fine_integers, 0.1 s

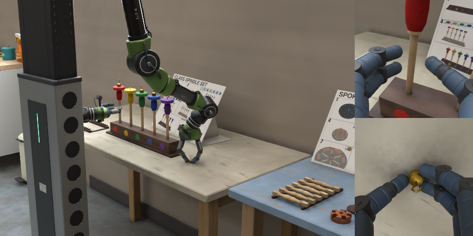R 352 -283 17, 1 -2 -100, 64 -77 2, 12, tips 0 -15 145, 12 15 147, -12 13 147. L 383 230 145, 97 24 -1, 24 -97 0, 27, tips 0 23 146, 12 -22 146, -12 -22 147. Base. Camera -1139 -1610 740, 70 66 -26, 68 -73 0
35161,-28335,1718,29366,10656,64,1172,0,-1470,14535,1151,1484,14652,-1152,1340,14672,38311,23008,14547,-20995,-2541,-20869,2747,0,2266,14568,1152,-2193,14607,-1151,-2190,14669,0,0,0

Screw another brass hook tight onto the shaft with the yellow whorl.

35171,-28284,2761,29366,10659,59,0,0,-170,13935,1152,484,14252,-1152,340,14272,38115,22683,14494,-21246,-2331,-20950,2711,0,2257,14572,1152,-2205,14601,-1151,-2203,14663,10,2,0
